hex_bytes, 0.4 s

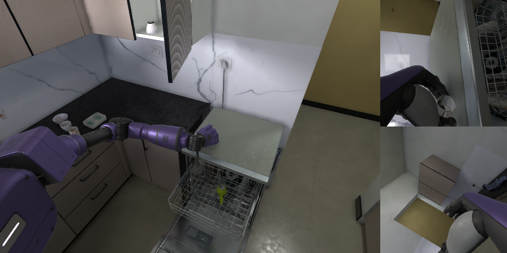R -27 507 34, 20 -17 96, 98 -2 -21, 168, tips 26 -19 216, 37 182 218, 7 183 219, -22 184 213, -49 181 180. L 62 1072 1100, -29 68 67, -92 -1 -39, 66, tips 26 -35 218, 40 -124 219, 11 -129 220, -17 -74 99, -39 -72 90. Camera 1949, -2 65 76, 100 2 0

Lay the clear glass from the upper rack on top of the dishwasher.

8008008008008008000008008008008008008008008008008008008008008008008008008008008008007E47FC7F480180A79F7F88008087F48027FF8668007FD841
